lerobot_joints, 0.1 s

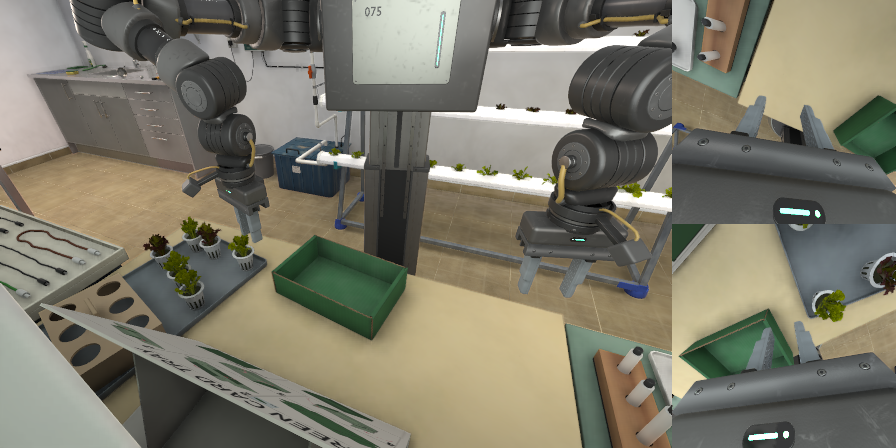R joints 101 39 -124 121 -62 -6 20, 430 -277 156, -1 0 -100, -53 -85 0, 30. L joints 96 33 -112 102 -71 1 -19, 514 254 169, 0 1 -100, 4 -100 -1, 50. Torso joints 825. Base. Camera 926 27 533, -81 -20 -55, -21 98 -4
{"right_j1.pos": 101.0, "right_j2.pos": 38.7, "right_j3.pos": -124.2, "right_j4.pos": 121.0, "right_j5.pos": -62.0, "right_j6.pos": -5.7, "right_j7.pos": 20.5, "right_grip.pos": 27, "left_j1.pos": 95.9, "left_j2.pos": 32.9, "left_j3.pos": -112.3, "left_j4.pos": 102.1, "left_j5.pos": -70.9, "left_j6.pos": 0.7, "left_j7.pos": -19.4, "left_grip.pos": 45, "t1.pos": 825.1, "forward.pos": 0.0, "left.pos": 0.0, "turn_left.pos": 0.0}

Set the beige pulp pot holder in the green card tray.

{"right_j1.pos": 101.0, "right_j2.pos": 42.6, "right_j3.pos": -124.7, "right_j4.pos": 113.7, "right_j5.pos": -61.7, "right_j6.pos": -2.6, "right_j7.pos": 22.8, "right_grip.pos": 27, "left_j1.pos": 95.6, "left_j2.pos": 32.8, "left_j3.pos": -112.5, "left_j4.pos": 101.9, "left_j5.pos": -70.7, "left_j6.pos": 0.5, "left_j7.pos": -19.6, "left_grip.pos": 45, "t1.pos": 827.5, "forward.pos": -0.1, "left.pos": 0.0, "turn_left.pos": 0.0}
